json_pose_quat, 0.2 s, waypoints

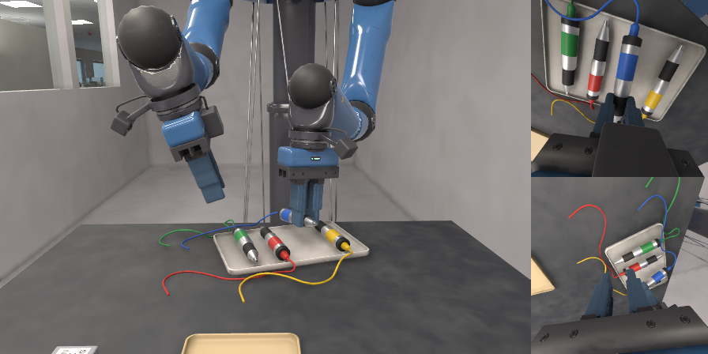R 653 -94 1002, -24 27 -93, -96 -20 19, 24. L 557 43 924, 7 -4 -100, -47 88 -7, 19. Camera 1214 42 1158, -97 -10 -24, -10 99 -1
{"right": {"position": [0.653, -0.094, 1.002], "rotation": [0.026, -0.752, 0.633, 0.181], "gripper": 0.024}, "left": {"position": [0.557, 0.043, 0.924], "rotation": [0.030, -0.244, 0.969, -0.027], "gripper": 0.019}}

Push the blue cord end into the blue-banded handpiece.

{"left": {"position": [0.558, 0.049, 0.900], "rotation": [-0.045, -0.202, 0.978, -0.016], "gripper": 0.000}}
